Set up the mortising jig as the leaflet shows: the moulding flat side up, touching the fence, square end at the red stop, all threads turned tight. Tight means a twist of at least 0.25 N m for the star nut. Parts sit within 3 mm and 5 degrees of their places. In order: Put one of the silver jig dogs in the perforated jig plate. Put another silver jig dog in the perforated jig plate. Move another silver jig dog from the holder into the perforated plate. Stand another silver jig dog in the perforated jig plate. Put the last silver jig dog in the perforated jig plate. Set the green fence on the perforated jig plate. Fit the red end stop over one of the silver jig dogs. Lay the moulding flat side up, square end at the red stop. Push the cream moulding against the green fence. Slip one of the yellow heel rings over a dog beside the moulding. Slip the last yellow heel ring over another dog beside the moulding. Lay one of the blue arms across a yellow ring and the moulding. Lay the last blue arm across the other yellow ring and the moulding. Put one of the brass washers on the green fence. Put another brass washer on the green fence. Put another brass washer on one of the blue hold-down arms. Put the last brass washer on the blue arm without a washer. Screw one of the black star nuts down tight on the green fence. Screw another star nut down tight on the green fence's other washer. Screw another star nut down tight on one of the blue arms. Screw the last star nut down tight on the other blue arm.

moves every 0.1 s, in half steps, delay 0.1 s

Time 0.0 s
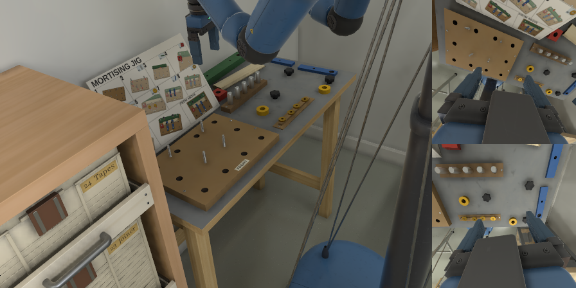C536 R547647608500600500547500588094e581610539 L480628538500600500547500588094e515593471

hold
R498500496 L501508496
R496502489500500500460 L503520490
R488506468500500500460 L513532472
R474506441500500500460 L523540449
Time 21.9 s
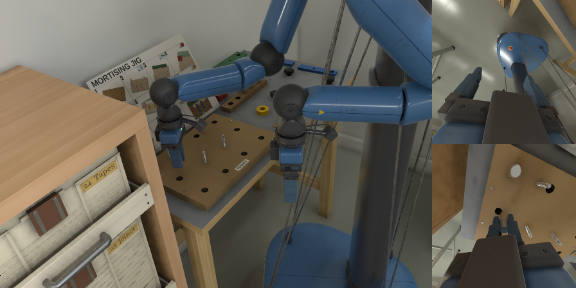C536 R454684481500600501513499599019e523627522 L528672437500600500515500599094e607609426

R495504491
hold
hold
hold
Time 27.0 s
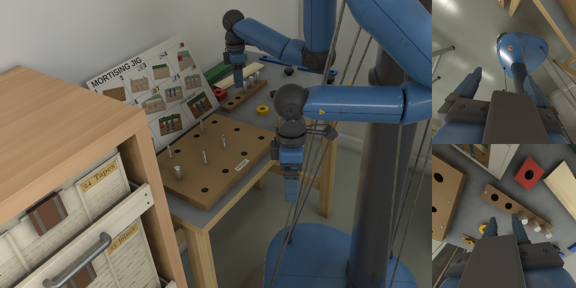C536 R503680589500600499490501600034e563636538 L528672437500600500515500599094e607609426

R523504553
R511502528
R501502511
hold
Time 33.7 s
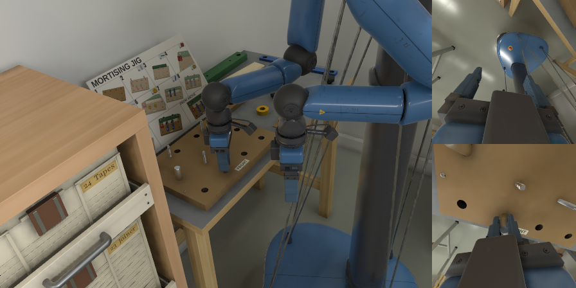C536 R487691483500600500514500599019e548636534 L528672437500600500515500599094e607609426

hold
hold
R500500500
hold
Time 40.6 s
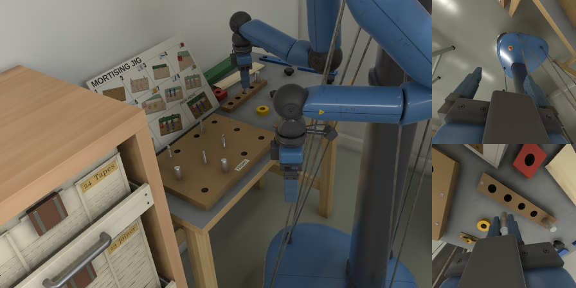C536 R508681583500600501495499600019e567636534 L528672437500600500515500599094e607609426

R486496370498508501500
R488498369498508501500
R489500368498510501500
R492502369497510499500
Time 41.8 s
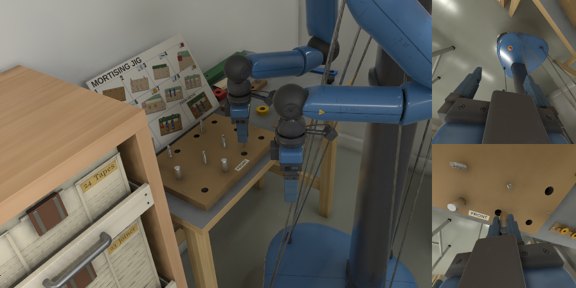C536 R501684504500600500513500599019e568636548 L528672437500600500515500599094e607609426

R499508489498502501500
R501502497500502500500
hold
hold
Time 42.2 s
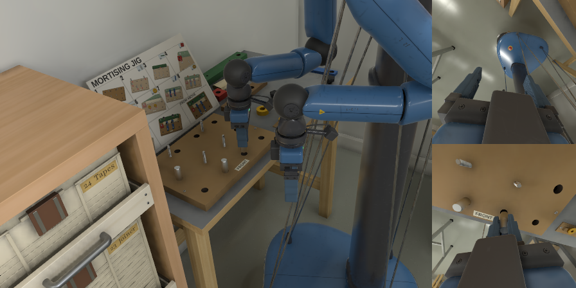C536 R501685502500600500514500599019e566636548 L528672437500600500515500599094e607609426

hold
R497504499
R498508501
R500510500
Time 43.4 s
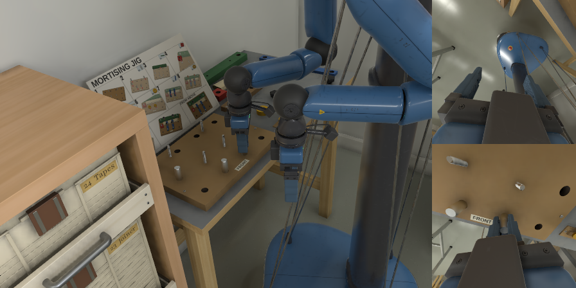C536 R501690502500600500514500599019e566636548 L528672437500600500515500599094e607609426

R500510500500500500511
hold
R500502500
hold
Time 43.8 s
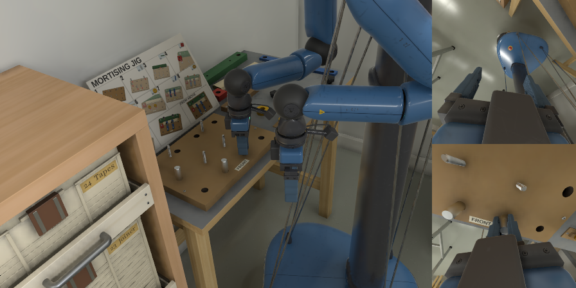C536 R501692502500600500514500599021e566636548 L528672437500600500515500599094e607609426

hold
R500500500
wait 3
R500484500
R500468500
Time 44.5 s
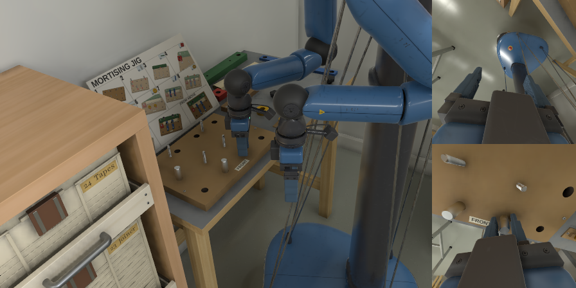C536 R501692502500600500514500599030e566636548 L528672437500600500515500599094e607609426

R500458500
R499456503500500500504
R499462507
R500470516
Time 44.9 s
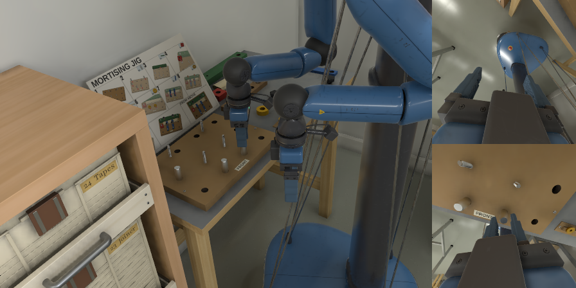C536 R501683502500600500514500599030e566636547 L528672437500600500515500599094e607609426

R499478542
R498482573
R502488600
R502492616
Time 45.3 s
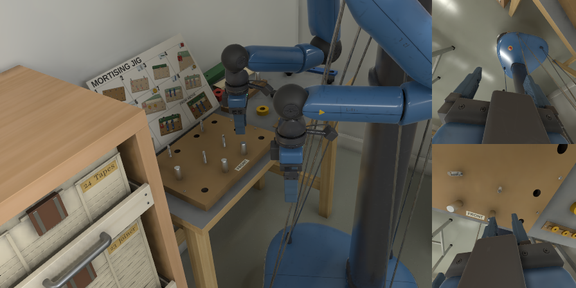C536 R501678514500600500514500599034e570636548 L528672437500600500515500599094e607609426

R505496626
R508500627
R512502627
R515502627
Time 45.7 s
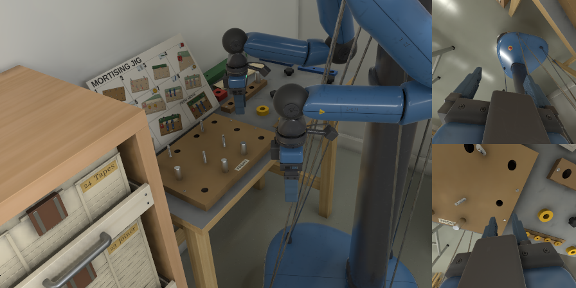C536 R502677541500600499514501599034e580634543 L528672437500600500515500599094e607609426

R518504628
R519504627
R524506627
R528506627
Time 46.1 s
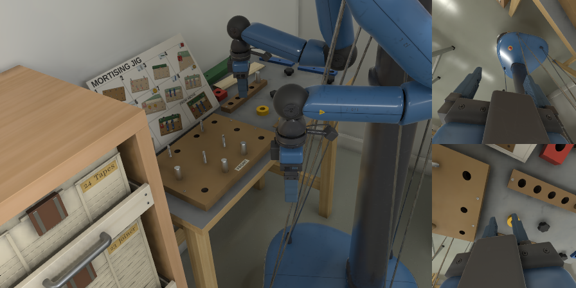C536 R506678568500600499514501599034e577634533 L528672437500600500515500599094e607609426

R532506625
R534506624
R536506624
R539506621
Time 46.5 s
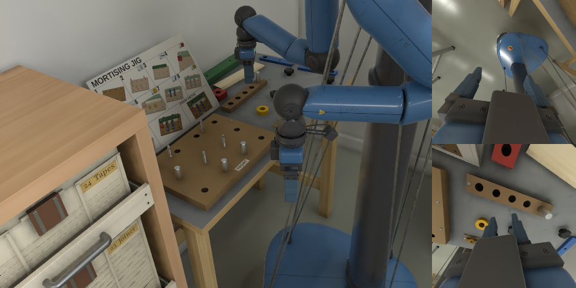C536 R513679595500600499514501599034e565636534 L528672437500600500515500599094e607609426

R536506604
R530504582
R521502553
R510502526
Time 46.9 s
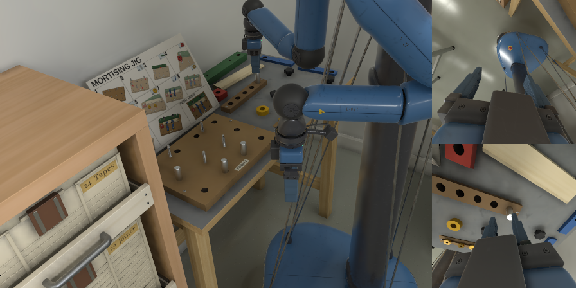C536 R521680616500600499514501599034e557637545 L528672437500600500515500599094e607609426

R503502510
hold
hold
hold
R500514500
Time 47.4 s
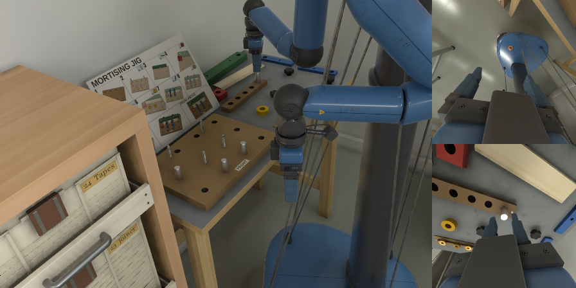C536 R522681617500600500514500599034e556636547 L528672437500600500515500599094e607609426

R500528500
R500540500
R500546500
R500538500
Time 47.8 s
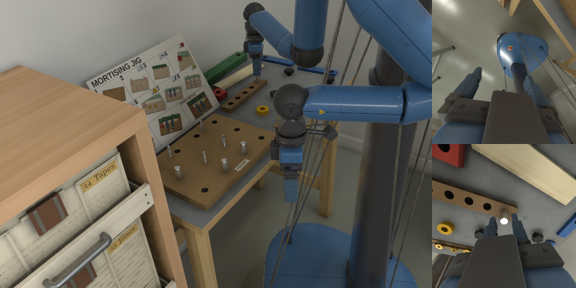C536 R522686618500600500514500599034e556637546 L528672437500600500515500599094e607609426

R500522500
R500508500
hold
hold
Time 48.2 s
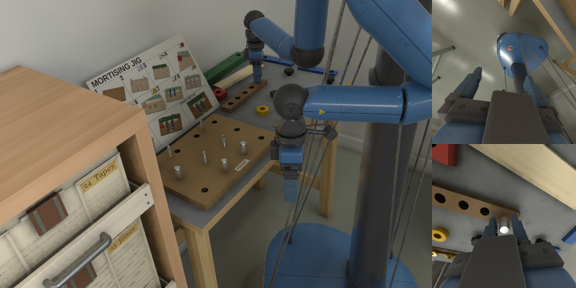C536 R521692618500600500514500599034e556637546 L528672437500600500515500599094e607609426

R500500500500500500476
hold
hold
R500500500
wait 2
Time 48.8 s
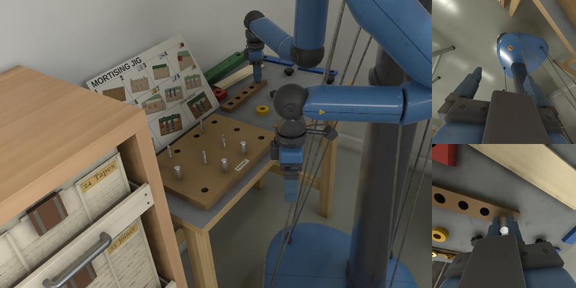C536 R521692618500600500514500599019e556637546 L528672437500600500515500599094e607609426

hold
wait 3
R500490500
R499480498
R500474500
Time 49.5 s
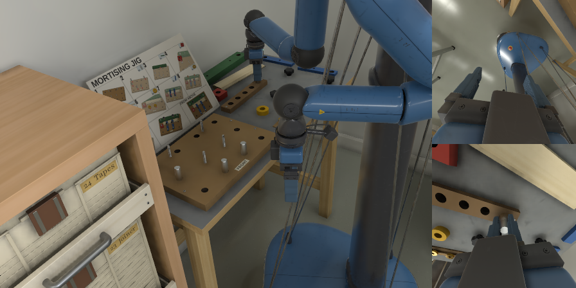C536 R521691618500600500514500599019e556637546 L528672437500600500515500599094e607609426

R499472498
R497472495
R489474485
R477478463
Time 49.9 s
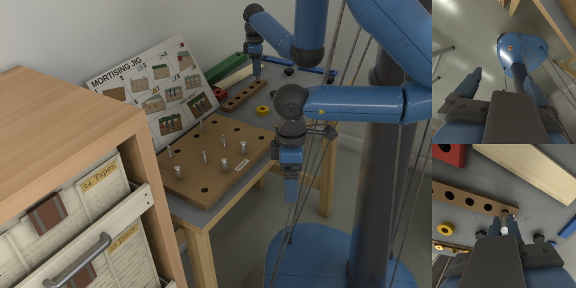C536 R521685617500600500514500599019e556637546 L528672437500600500515500599094e607609426

R460482438
R443486413
R433488395
R431492390
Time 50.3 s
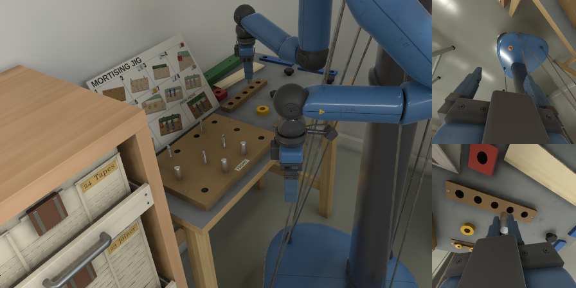C536 R511681601501600501514499599019e559637541 L528672437500600500515500599094e607609426

R428496389
R428500389
R428502389
R428506389
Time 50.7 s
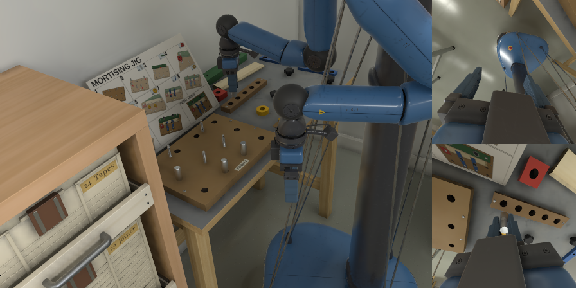C536 R495681577501600501514499599019e564636538 L528672437500600500515500599094e607609426

R429508391
R438510407
R450512425
R468514452
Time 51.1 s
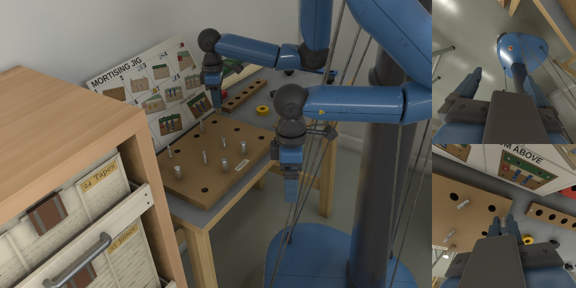C536 R481683555501600501514499599019e560637542 L528672437500600500515500599094e607609426

R482512476
hold
hold
R500500500
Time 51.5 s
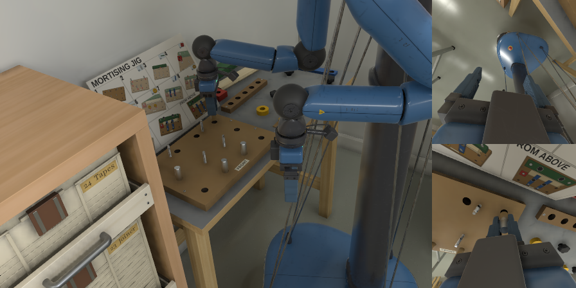C536 R478685550500600500514500599019e557637542 L528672437500600500515500599094e607609426

hold
hold
R500504500
R500508500
R500510500
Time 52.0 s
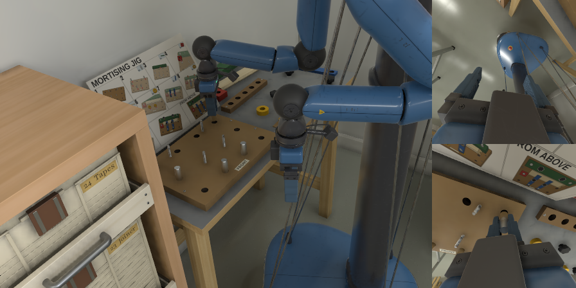C536 R478685550500600500514500599019e557637542 L528672437500600500515500599094e607609426

R500510500
R500510500
R500510500
R502510499
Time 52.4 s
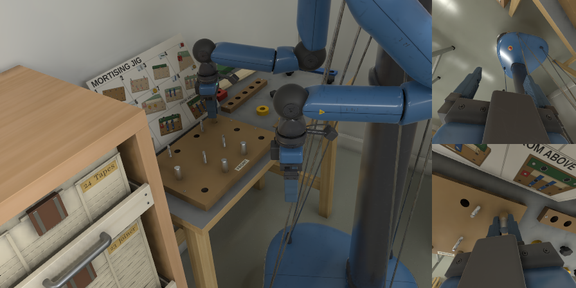C536 R478688550500600500514500599019e557637542 L528672437500600500515500599094e607609426

R500512500
R500512500
R500510500
R500510500
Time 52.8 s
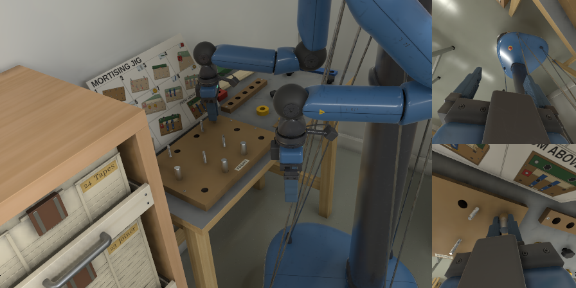C536 R478690550500600500514500599019e557637542 L528672437500600500515500599094e607609426

R500510500500500500511
R500506500
R500502500
hold
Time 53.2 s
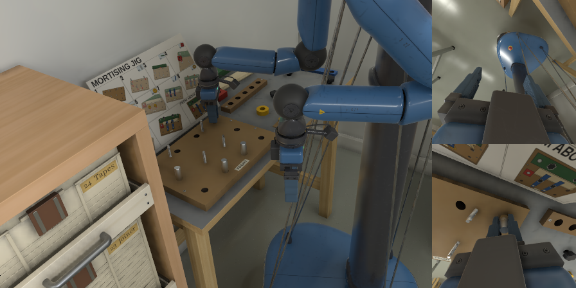C536 R478692550500600500514500599027e557637542 L528672437500600500515500599094e607609426

hold
R500500500
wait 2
R500484500
R500470500
R500460500
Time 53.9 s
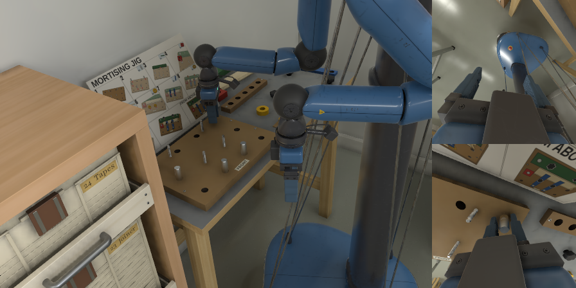C536 R478691550500600500514500599030e557637542 L528672437500600500515500599094e607609426

R500456500500500500534
R501456506500498500500
R504458516500494500500
R512464541500484500500
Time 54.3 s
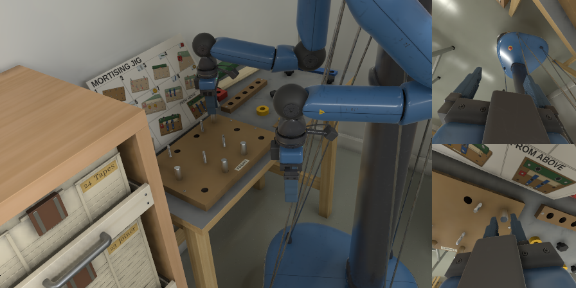C536 R478682551500600500513500599030e557637542 L528672437500600500515500599094e607609426

R518468568500474500500
R523474593500470500500
R522480612502468499500
R518488621502466499500
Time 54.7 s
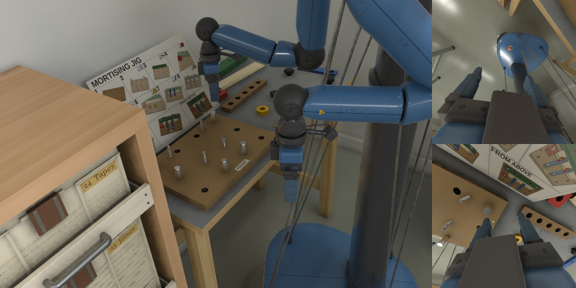C536 R482675565499600499497501600064e556637543 L528672437500600500515500599094e607609426

R515496623502466499500
R508506624502466499500
R507514625502466499500
R504520624502464499500
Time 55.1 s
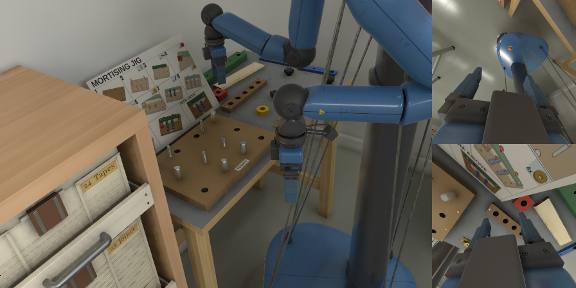C536 R485673591500600499471500596064e549636548 L528672437500600500515500599094e607609426

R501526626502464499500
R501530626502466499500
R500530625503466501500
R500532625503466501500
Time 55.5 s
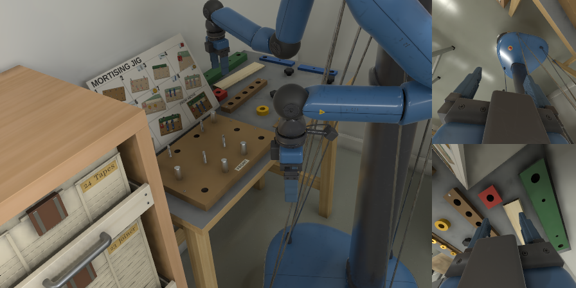C536 R486679618500600499447501585064e540633561 L528672437500600500515500599094e607609426

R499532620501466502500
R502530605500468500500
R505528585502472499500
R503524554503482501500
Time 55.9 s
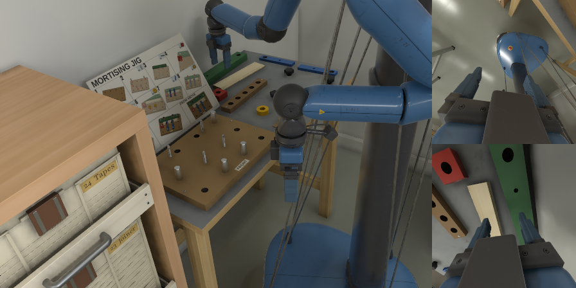C536 R486686644500600499428501569064e532625579 L528672437500600500515500599094e607609426

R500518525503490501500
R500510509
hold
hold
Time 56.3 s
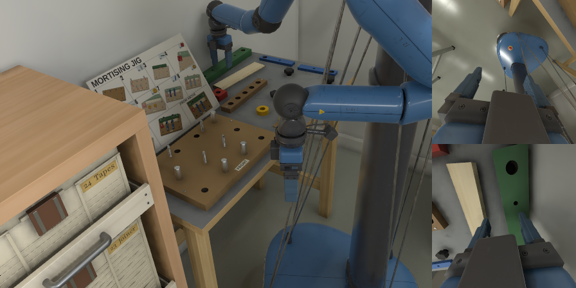C536 R487690651500600500421500562064e530621585 L528672437500600500515500599094e607609426

hold
R502502508
R508502518
R516502528
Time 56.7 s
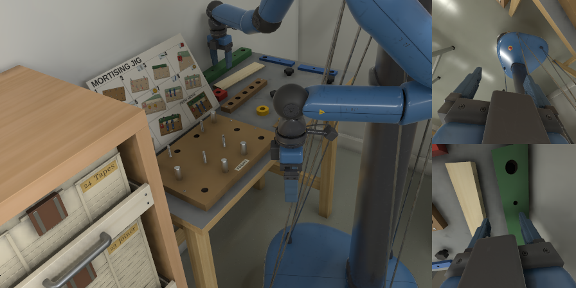C536 R487690652500600500421500562064e530620586 L528672437500600500515500599094e607609426

R520504535
R521506537
R519508533
R513508523
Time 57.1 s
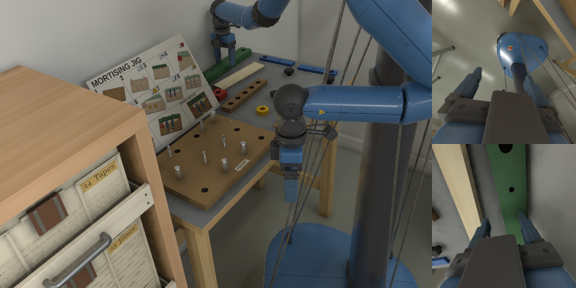C536 R491691659500600500421500562064e530617591 L528672437500600500515500599094e607609426

R508508514
R503510505
R501510502
R500508500
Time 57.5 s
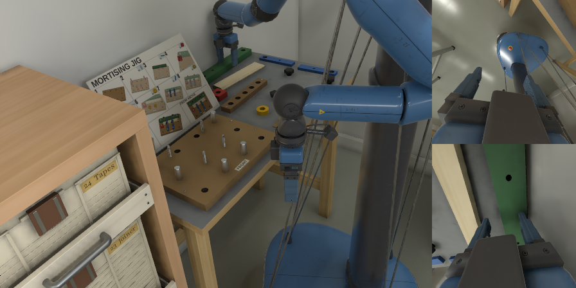C536 R493693663500600500421500562063e530614595 L528672437500600500515500599094e607609426

R502510499
R502510496
R506510494
R510510490
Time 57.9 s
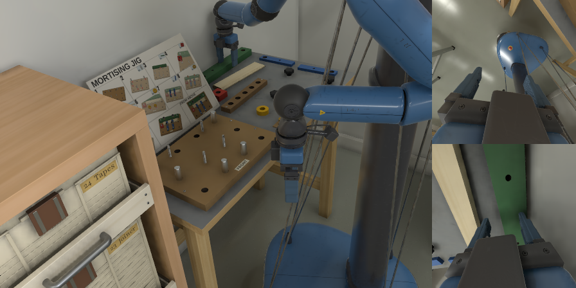C536 R493693663499600501421499562064e530614595 L528672437500600500515500599094e607609426

R517510486
R520510482
R521510481
R519510485
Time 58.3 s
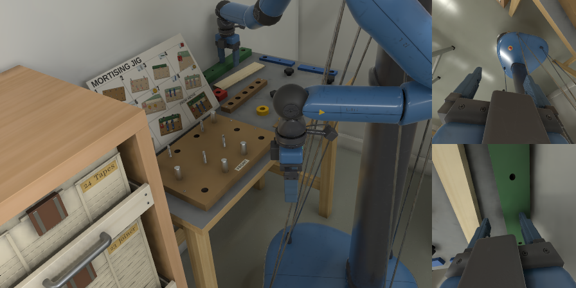C536 R495693661499600501421498562064e532617592 L528672437500600500515500599094e607609426

R515508489
R509504492
R506498494
R499490498
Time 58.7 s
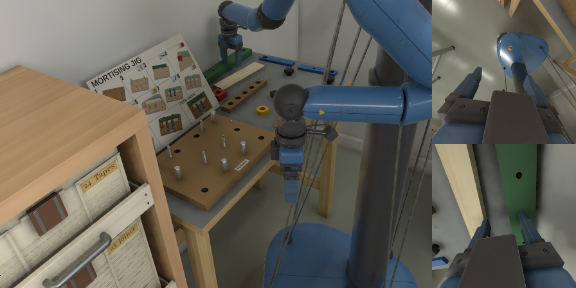C536 R497693659499600501421499562064e534619589 L528672437500600500515500599094e607609426

R491484505
R485484511
R484488512
R485492511
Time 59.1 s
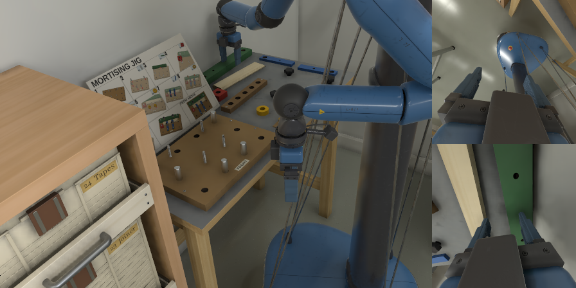C536 R496691660500600500421500562064e533618591 L528672437500600500515500599094e607609426

R489496509
hold
hold
hold
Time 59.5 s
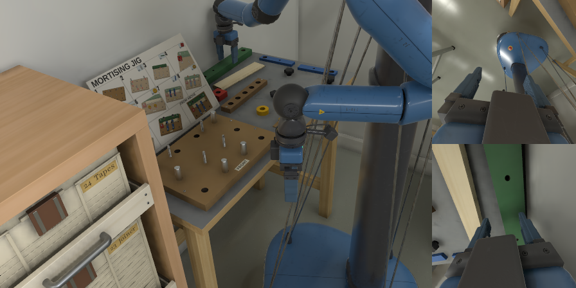C536 R493690662500600500421500562064e531616593 L528672437500600500515500599094e607609426

R498502504503498505500
R494504506508498509500
R492508509510500513500
R488510511512500516500
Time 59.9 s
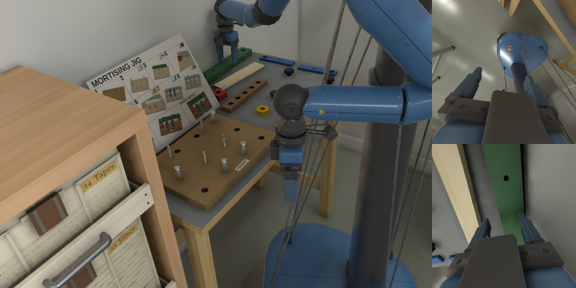C536 R493690663497600503421496561064e532617592 L528672437500600500515500599094e607609426

R485512511512500514500
R487512510510500510500
R491510505507500508500
R497510502
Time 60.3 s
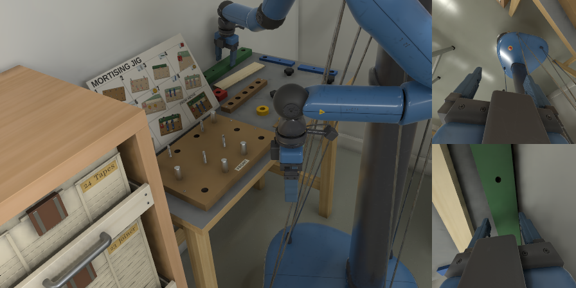C536 R490693665487599511422483560064e534619589 L528672437500600500515500599094e607609426

R498510501
R500508500
R500508500
R500508500
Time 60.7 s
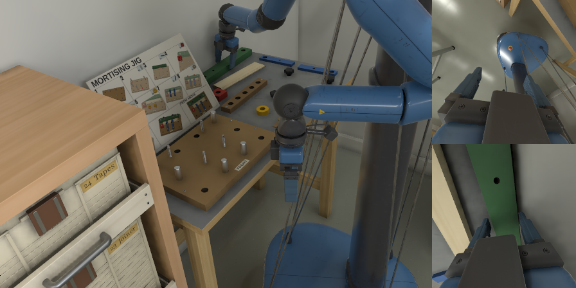C536 R489695665485598512422481560064e534620589 L528672437500600500515500599094e607609426

R503504498
R507500496497500499500
R509498492495500496500
R513498490493500492500
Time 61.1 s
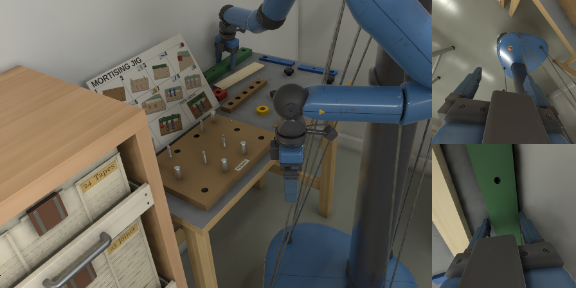C536 R490696665485598511422481560064e534620589 L528672437500600500515500599094e607609426

R515498489491500489500
R514496488489500485500
R508496491489500485500
R504496495491500489500
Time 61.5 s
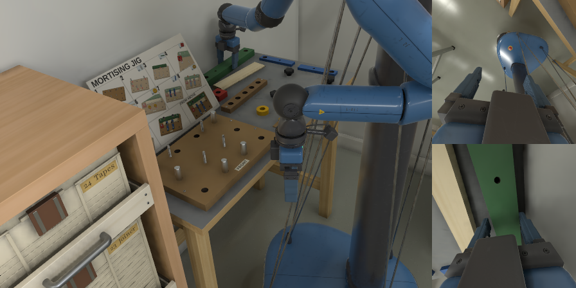C536 R493696663493600505421492561064e532618591 L528672437500600500515500599094e607609426

R502496499493500492500
R499498503
R498498501499500498500
R498498501
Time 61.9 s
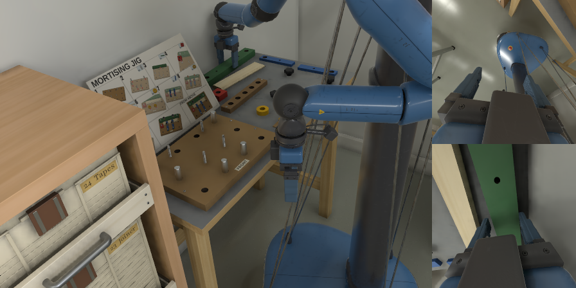C536 R493695663500600500421500561064e530614595 L528672437500600500515500599094e607609426

hold
hold
R498504501
R498510501
